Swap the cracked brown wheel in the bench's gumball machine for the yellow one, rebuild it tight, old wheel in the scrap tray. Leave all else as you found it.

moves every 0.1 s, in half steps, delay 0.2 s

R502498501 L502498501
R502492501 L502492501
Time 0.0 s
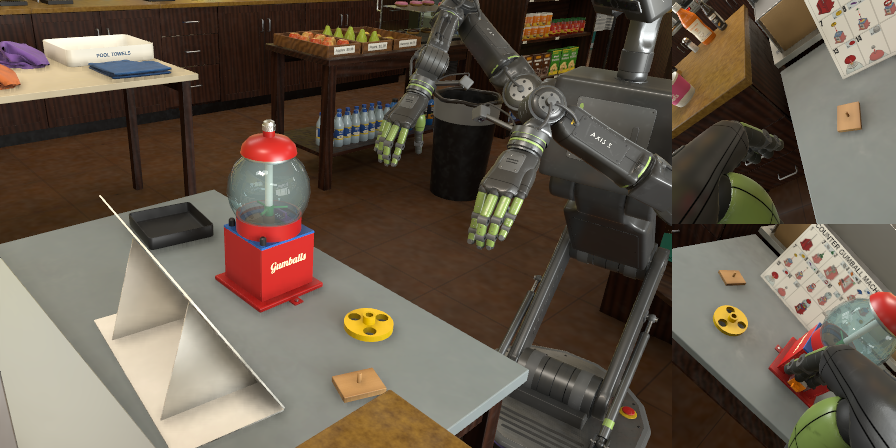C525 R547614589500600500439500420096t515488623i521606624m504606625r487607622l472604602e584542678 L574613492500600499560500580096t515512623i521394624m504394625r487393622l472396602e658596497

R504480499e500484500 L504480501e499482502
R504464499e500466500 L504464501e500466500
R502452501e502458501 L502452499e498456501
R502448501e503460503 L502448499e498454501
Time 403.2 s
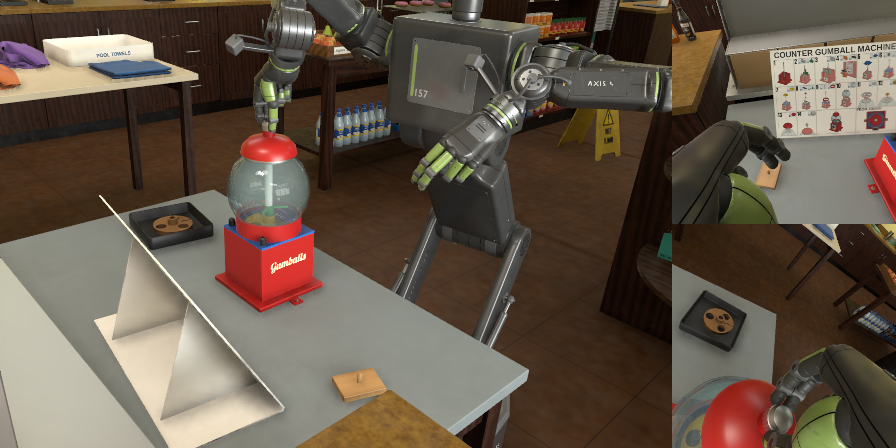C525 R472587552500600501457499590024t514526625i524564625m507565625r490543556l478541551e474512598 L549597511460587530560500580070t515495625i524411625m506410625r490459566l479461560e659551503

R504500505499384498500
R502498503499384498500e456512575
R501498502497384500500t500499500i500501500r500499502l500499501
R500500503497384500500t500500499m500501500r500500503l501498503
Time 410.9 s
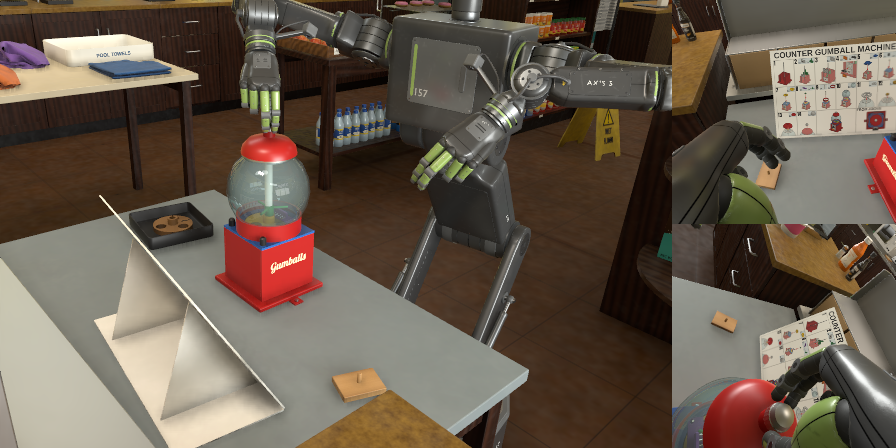C525 R472587552500600500513500401028t514526624i524568625m506568625r490541565l478539558e451541650 L549596511460587530560500580070t515495625i524411625m506411625r490459566l479461560e659551503

R501498502498392501500
R503496500498388501500
R503498500498418501500
R503498500500464500500
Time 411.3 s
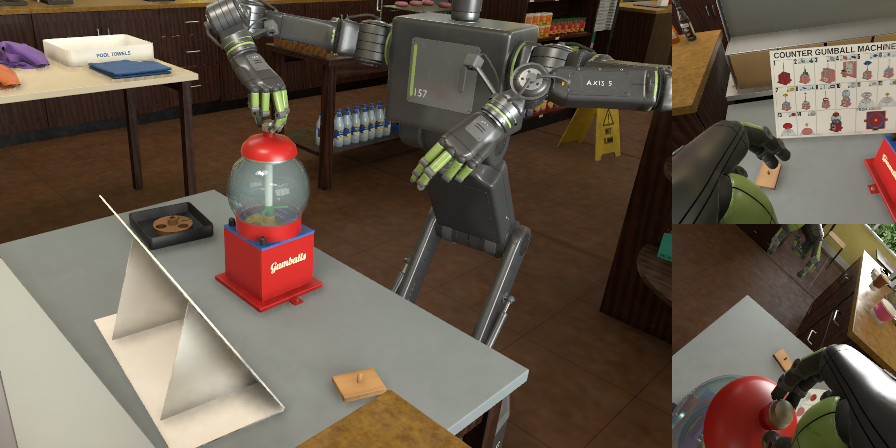C525 R472588552500600501574501433028t514526624i524568625m506568625r490540566l479539559e448550638 L549596511460587530560500580070t515495625i524411625m506411625r490459566l479461560e659551503

hold
hold
hold
hold
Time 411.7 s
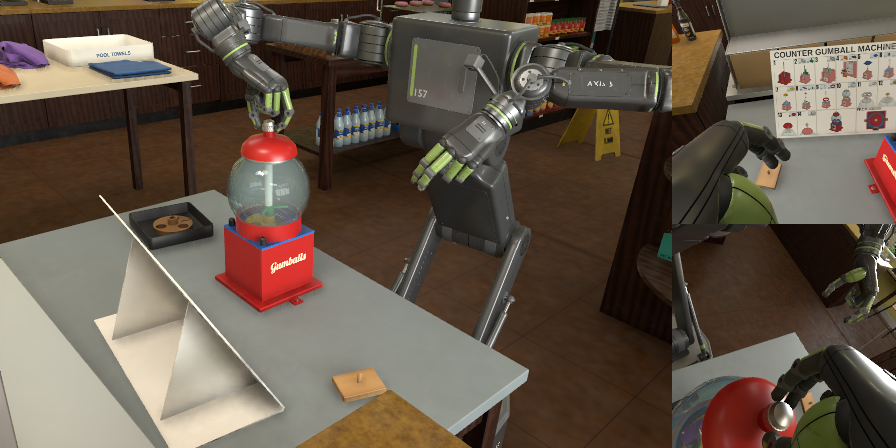C525 R472587552500600500597500475028t514526624i524568625m506568625r490540566l479539559e448551629 L549597511460587530560500580070t515495625i524411625m506411625r490459566l479461560e659551503

R500500500500502500500t501504500i500495500m500495500
R501500502500504500500
R501498502500508500500t500504500i500495500
R501498502498514501500t500499500i500499500m501500500
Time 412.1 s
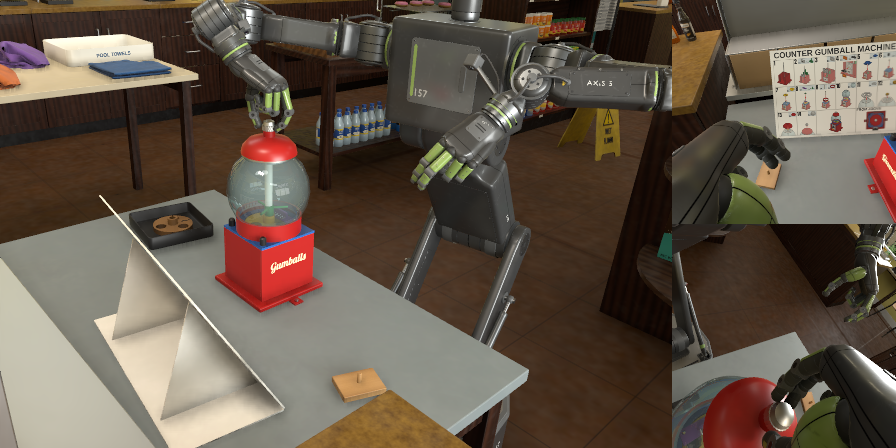C525 R472587552500600500597500474028t514526624i524568625m506568625r490540566l479539559e448551629 L549596511460587530560500580070t515495625i524411625m506411625r490459566l479461560e659551503

R500498503498524501500t501507498i499496499m500497499r500500499l500500499e500494523
R500498503500538500500t502516495i499493497m500493497r500500497l500500497
R500498503500568500500t502520494i499490497m499490496
R501498502500596500500r500500497
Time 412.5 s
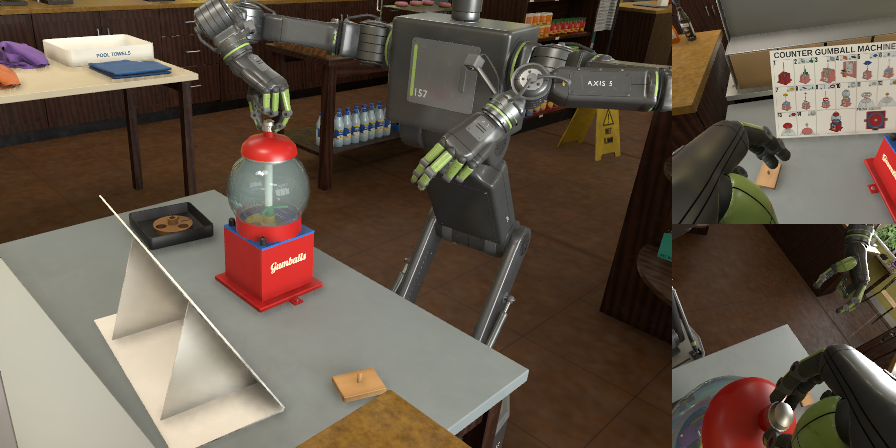C525 R472587552500600500594500466022t515528624i524564626m506565625r490540566l479539559e448551632 L549597511460587530560500580070t515495625i524411625m506411625r490459566l479461560e659551503

R502496503499600498500i498490497m499490496r500500497l501501498e510482570
R502496503499594498500m500490496l501501498
R504496502500588500500t502516495m500491497r500500497l501501498
R504496502502586499500t502518494m500490496r500500497l500500498
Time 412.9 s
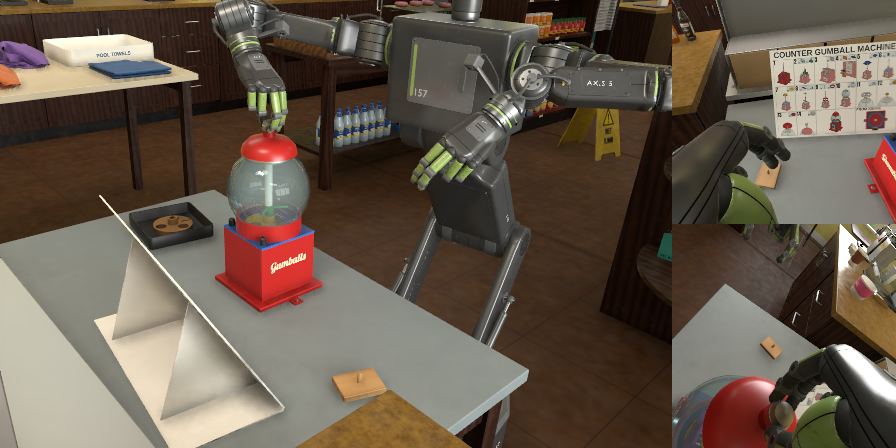C525 R472588552500600500554501416017t515531624i524563625m506564625r490540562l479540556e449549645 L549597511460587530560500580070t515495625i524411625m506411625r490459566l479461560e659551503

R504498502502586499500t503517495m500491496l500500498e503476500
R502498503502588499500t503518494m500490496r500501497l500500498
R502498503502590499500i498489497l500501498e503460460
R502498503503594500500
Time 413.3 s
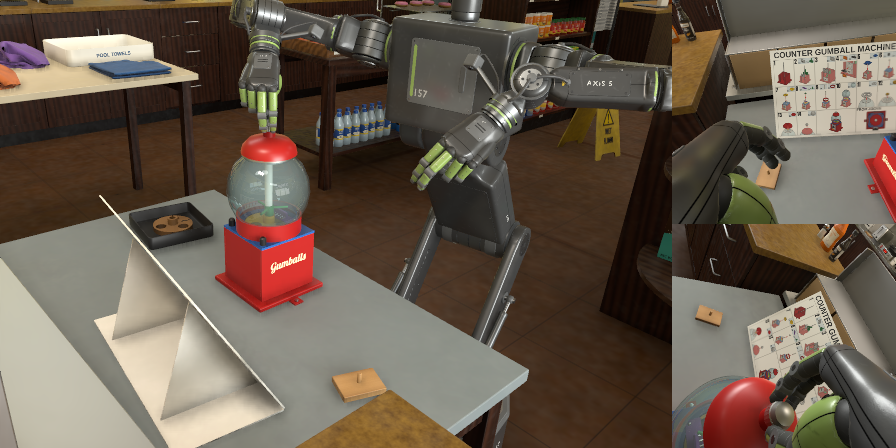C525 R472588552500600500491500400017t514531624i524563625m506564625r490540559l479540553e451545650 L549596511460587530560500580070t515495625i524411625m506411625r490459566l479461560e659551503

R502498503504602502500r500501499e507446415
R500500503504610499500
R498500504504614499500e524454385
R498500504504616502500i498489496r499501499e531458387
